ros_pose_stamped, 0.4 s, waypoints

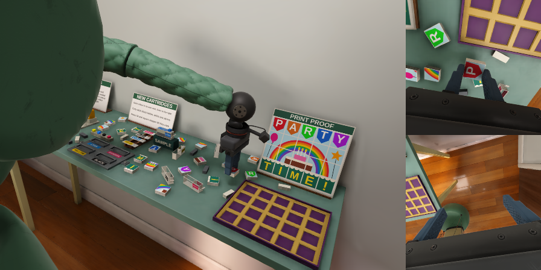R 697 -508 293, 0 0 -100, 0 -100 0, 110. L 737 61 61, 0 1 -100, -100 4 0, 35. Base. Camera 56 -213 511, 79 45 -42, 52 -85 7
right_pose: {position: {x: 0.6973, y: -0.5082, z: 0.2928}, orientation: {x: -1.000, y: 0.000, z: 0.001, w: 0.002}}
right_gripper: {position: 0.1100}
left_pose: {position: {x: 0.7372, y: 0.0611, z: 0.0615}, orientation: {x: -0.694, y: 0.720, z: 0.003, w: 0.002}}
left_gripper: {position: 0.0354}
base: {forward: 0.0000, left: 0.0000, turn_left: 0.000}

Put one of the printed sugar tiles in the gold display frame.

right_pose: {position: {x: 0.6972, y: -0.5080, z: 0.2933}, orientation: {x: -1.000, y: 0.000, z: 0.001, w: 0.002}}
left_pose: {position: {x: 0.7441, y: -0.0055, z: 0.0456}, orientation: {x: -0.707, y: 0.707, z: 0.001, w: 0.000}}
left_gripper: {position: 0.0309}
